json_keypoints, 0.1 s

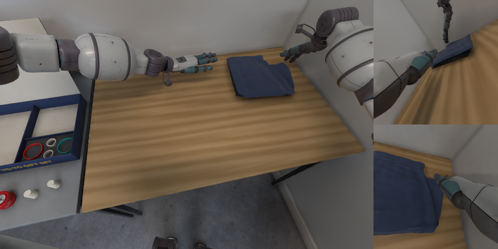R 885 -358 95, -34 8 -94, 92 -16 -35, 35, tips 72 128 91, 38 177 119, 6 189 126. L 821 79 54, 28 -32 -91, -60 68 -42, 35, tips 72 -128 92, 37 -177 120, 6 -190 126. Base. Head 10 58. Camera 184 12 646, 52 9 -85, 17 -98 0
{"right": {"points": [925.7, -367.2, 207.6, 859.4, -353.8, 104.8, 910.0, -362.4, 85.7], "thumb": [72.0, 128.1, 91.4], "index": [37.6, 177.2, 118.9], "middle": [6.4, 189.4, 125.9]}, "left": {"points": [787.2, 117.4, 162.4, 804.8, 98.2, 42.1, 837.6, 60.7, 65.5], "thumb": [72.0, -127.9, 91.8], "index": [37.5, -177.3, 119.6], "middle": [5.7, -189.5, 126.2]}, "base": [0.0, 0.0, 0.000], "head": [0.175, 1.020]}

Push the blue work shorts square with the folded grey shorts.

{"right": {"points": [925.0, -364.7, 193.5, 858.0, -351.9, 91.0, 908.4, -361.1, 71.6], "thumb": [72.0, 128.0, 91.5], "index": [37.5, 177.0, 119.5], "middle": [6.4, 189.4, 126.6]}, "left": {"points": [786.9, 117.4, 162.6, 804.6, 97.9, 42.4, 837.1, 60.8, 65.6], "thumb": [72.4, -128.0, 92.0], "index": [37.4, -177.2, 119.7], "middle": [5.8, -188.7, 126.0]}, "base": [0.0, 0.1, 0.000], "head": [0.174, 1.020]}
